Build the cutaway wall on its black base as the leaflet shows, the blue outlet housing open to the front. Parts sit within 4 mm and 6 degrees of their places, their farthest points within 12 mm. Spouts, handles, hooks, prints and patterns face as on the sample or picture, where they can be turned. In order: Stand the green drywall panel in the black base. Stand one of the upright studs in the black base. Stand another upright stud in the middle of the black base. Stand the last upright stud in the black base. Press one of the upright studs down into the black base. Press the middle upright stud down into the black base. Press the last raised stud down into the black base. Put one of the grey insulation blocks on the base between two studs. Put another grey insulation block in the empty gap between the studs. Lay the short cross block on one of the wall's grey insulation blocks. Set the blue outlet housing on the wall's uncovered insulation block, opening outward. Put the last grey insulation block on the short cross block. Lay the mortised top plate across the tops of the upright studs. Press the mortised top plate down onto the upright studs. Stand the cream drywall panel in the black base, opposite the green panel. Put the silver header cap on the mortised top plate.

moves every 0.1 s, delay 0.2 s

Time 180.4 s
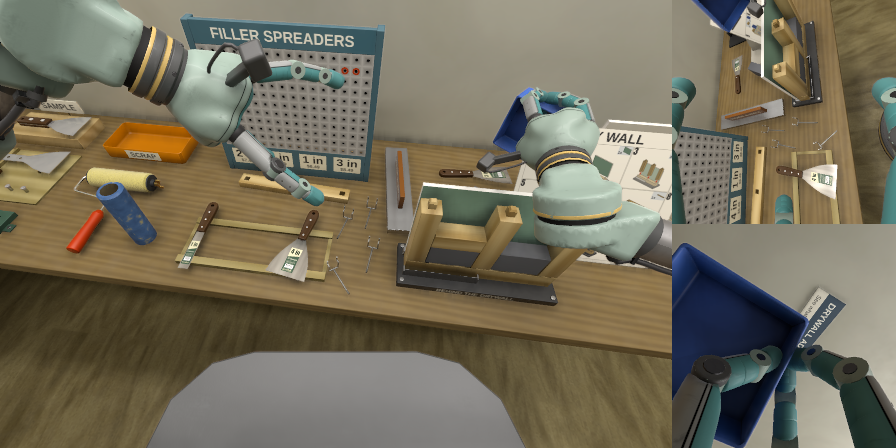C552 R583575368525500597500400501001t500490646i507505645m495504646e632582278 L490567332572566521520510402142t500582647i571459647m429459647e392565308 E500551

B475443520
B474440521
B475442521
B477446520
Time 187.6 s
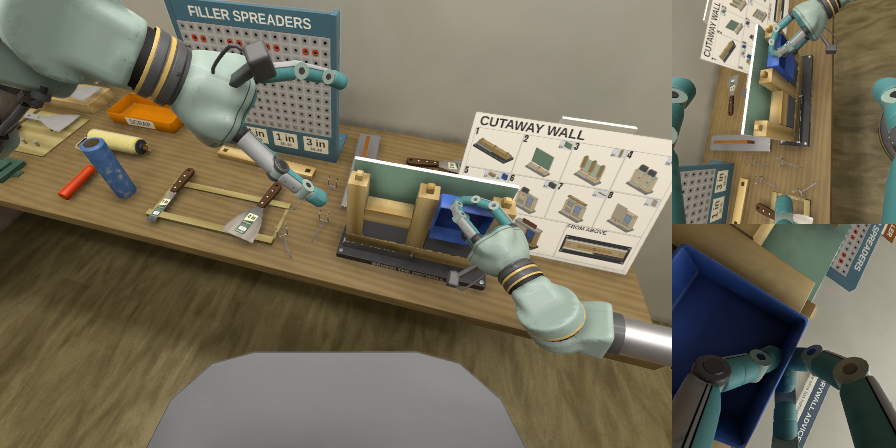C552 R559619353470504595496400503001t500490646i507505645m495504646e633592262 L490567332571567521520510402142t500582647i571459647m429459647e390565309 E500552

R503501511
R503502512
R503503510
R502504508
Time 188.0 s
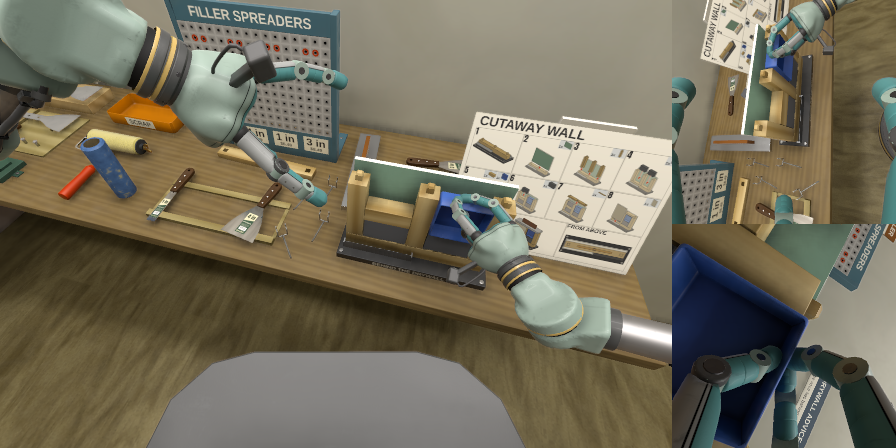C552 R560619355470504595496400503001t500490646i507505645m495504646e633592263 L490567332571567521520510402142t500582647i571459647m429459647e390565309 E500552

R501503504
R500502502
R500501500
Rt500507497i494496496m508494495
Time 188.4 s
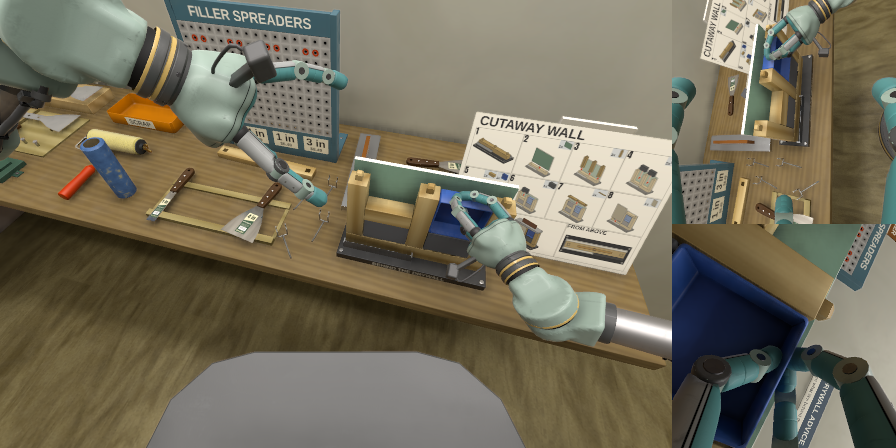C552 R560621358470504595496400503001t500490646i507505645m495504646e632593264 L490567332571567521520510402142t500582647i571459647m429459647e390565309 E500552

Rt500502499i498499499m503498499
Rt500499500i501500500m499500500
Rt500498500i502501500m498501500
Rt500497500i503501500m497501500
Rt500496500i504502500m496502500
Rt500493500i509504501m489505500
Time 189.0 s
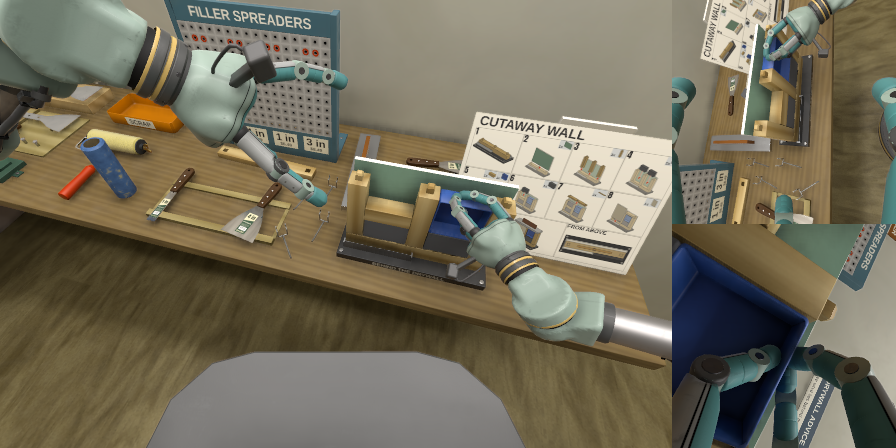C552 R561621358470504595496400503004t500488646i508506645m494506646e632593264 L490567332571567521520510402142t500582647i571459647m429459647e390565309 E500552

Ri509504501m489504500
Ri505502501m493503500
hold
hold
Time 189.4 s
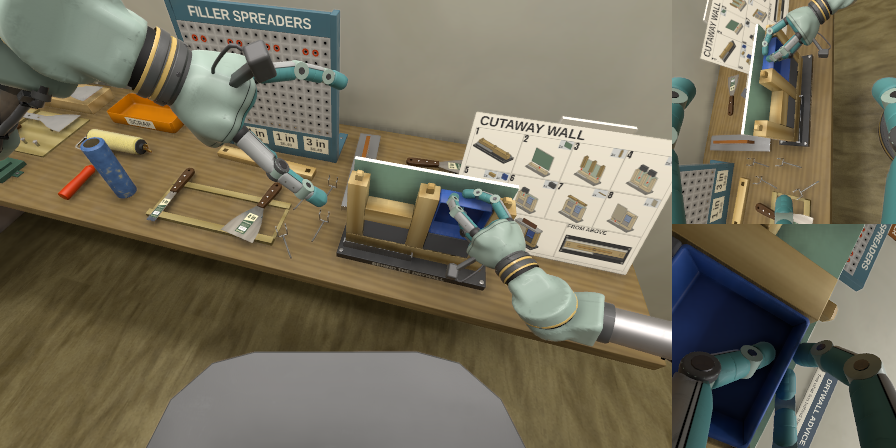C552 R561622358470504595496400503019t500482646i515509646m486509646e632593264 L490567332571567521520510402142t500582647i571459647m429459647e390565309 E500552

hold
R502498490
R505498481
R508497472
R509496468t500495500i504502500m496502500e512486483
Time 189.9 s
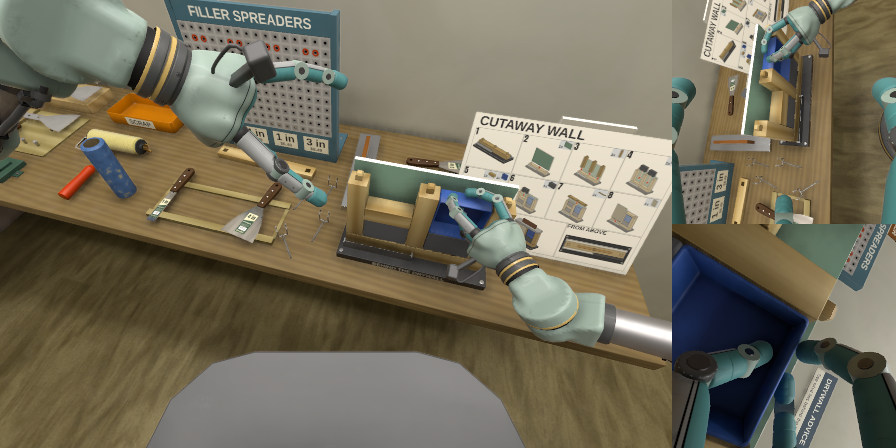C552 R561621357470504595496400503023t500481646i517510646m483510646e632593263 L490567332571567521520510402142t500582647i571459647m429459647e390565309 E500552

R509494467497499499500t500486500i512507500m488506500
R509491469494497498500t500479500i519511500m481510500
R506486478488495497500t500479500i519511500m481511500
R504480487483494498500
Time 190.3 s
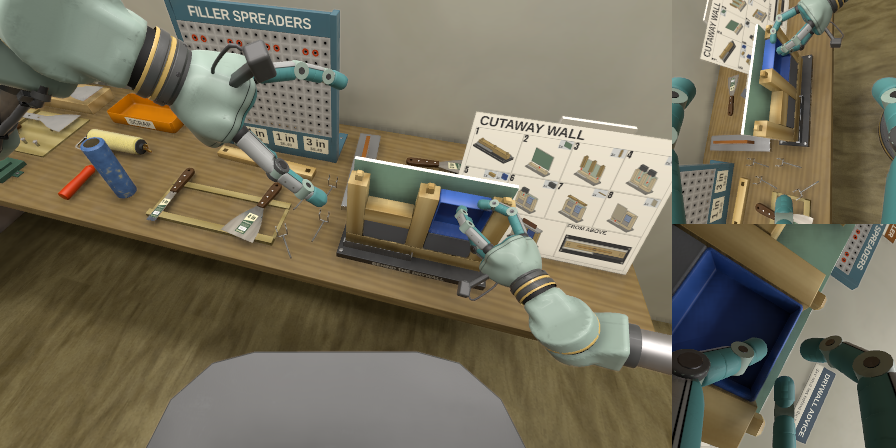C552 R564621348469506595496400505038t500472646i523514646m477513646e635589258 L490567332571567521520510402142t500582647i571459647m429459647e390565309 E500552

R501475496479494501500
R501472502478495505500
R503471506478498509500
R505472509479502512500
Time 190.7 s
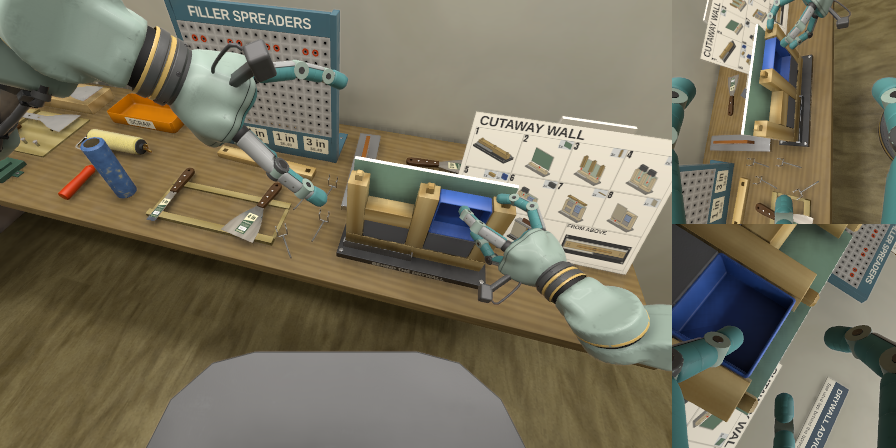C552 R565616344465523591494403522073t500455646i539522646m461523646e640578254 L490567332571567521520510402142t500582647i571459647m429459647e390565309 E500552

R509472511480506513500
R512471514481509512500
R518467520483512505500
R522464526486513497500
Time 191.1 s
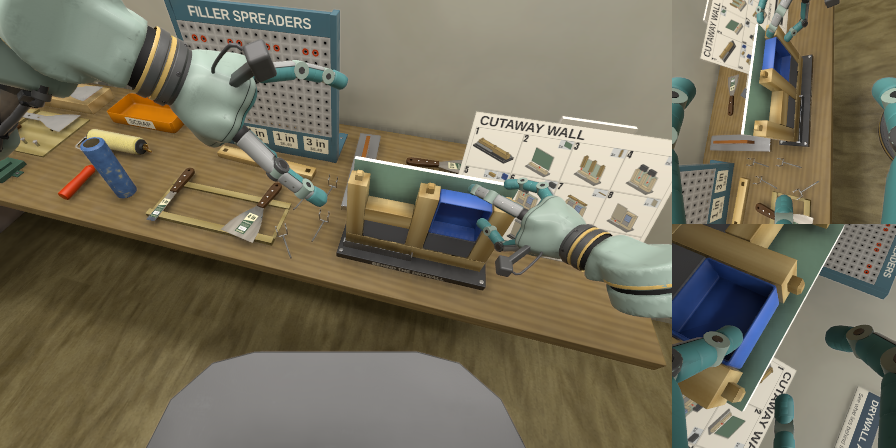C552 R567608347463538585506410543074t500455646i539523646m461523646e642568254 L490567332571567521520510402142t500582647i571459647m429459647e390565309 E500552

R525465528491511487500
R526469527495508481500
R526473525498505477500
R525477523500504475500
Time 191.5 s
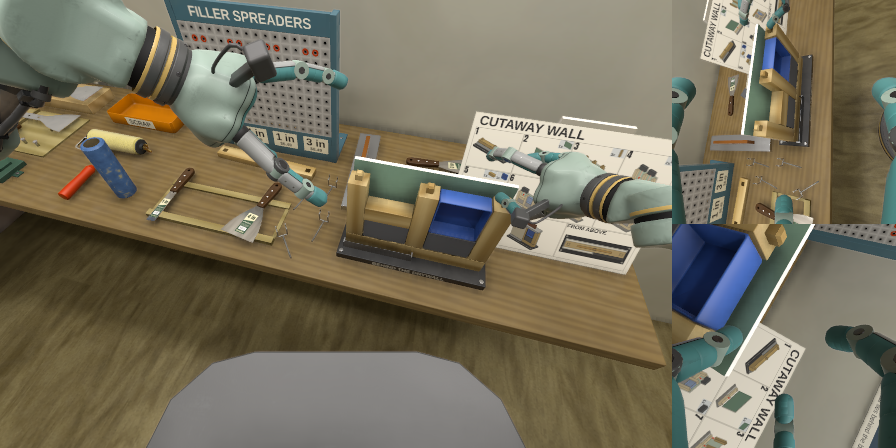C552 R575598355475550583509416553074t500455646i539523646m461523646e641563258 L490567332571567521520510402142t500582647i571459647m429459647e390565309 E500552

R525478522502503475500
R523479522504503474500
R523478521505503475500e493493521
R521479521506503475500e493494520
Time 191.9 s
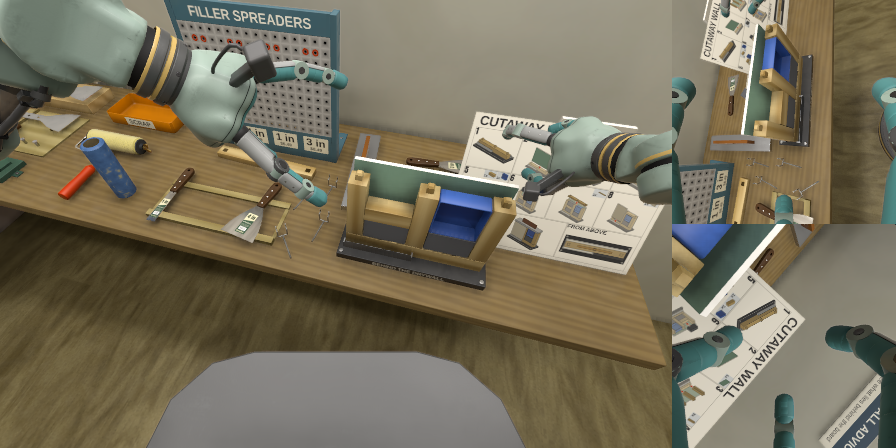C552 R584591363492554584489416554074t500455646i539523646m461523646e640561265 L490567332571567521520510402142t500582647i571459647m429459647e390565309 E500552

R521478520507503475500e493497518
R520479519508503475500e493499517
R519480517509504477500e493503515
R516482515509504478500e493504515
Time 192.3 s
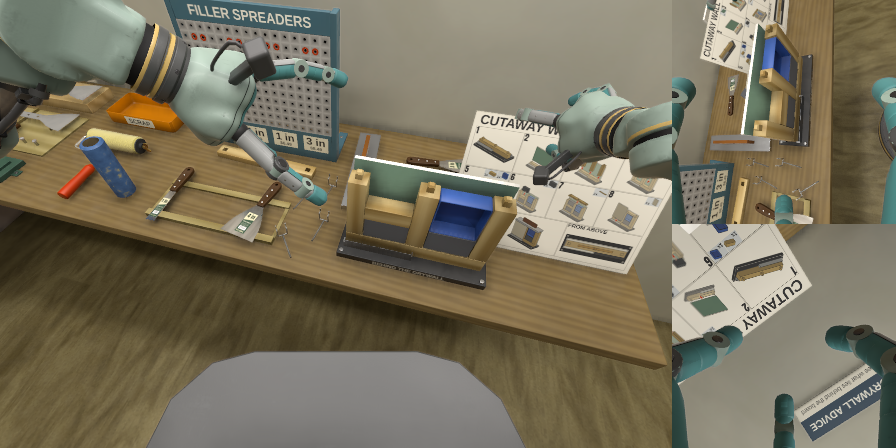C552 R591584370509549587468419549074t500455646i539523646m461523646e638559270 L490566332571567521520510402142t500582647i571459647m429459647e390565309 E500552

R513484513508504482500e494504513
R510487510506503485500
R506491506504502490500
hold
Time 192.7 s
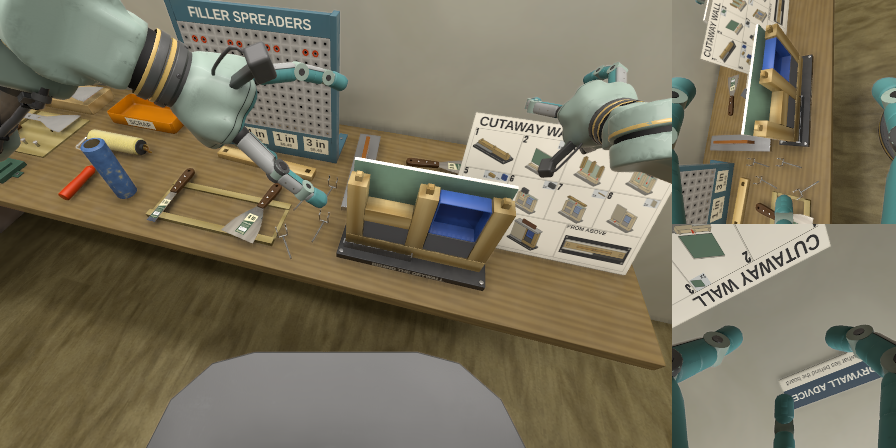C552 R597580375522538590452424544074t500455646i539523646m461523646e636561274 L490567332571567521520510402142t500582647i571459647m429459647e390566309 E500551

hold
hold
hold
hold
